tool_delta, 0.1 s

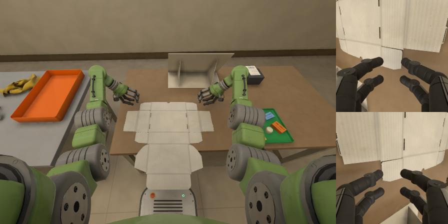R 224 643 537, -57 82 0, -82 -57 0, 29, tips 18 -23 147, 18 23 147, -18 23 147, -18 -23 147. L -216 643 537, 57 82 0, -82 57 0, 30, tips 18 23 147, 18 -23 147, -18 -23 147, -18 23 147. Base. Head 0 55. Camera 723, 0 82 57, 100 0 0

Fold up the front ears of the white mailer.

R497497528500500500501t500500499i500500500m500500500r500500500 L497503528500500500499t500500500i500500501m500500501r500500501 B500500500 E500500
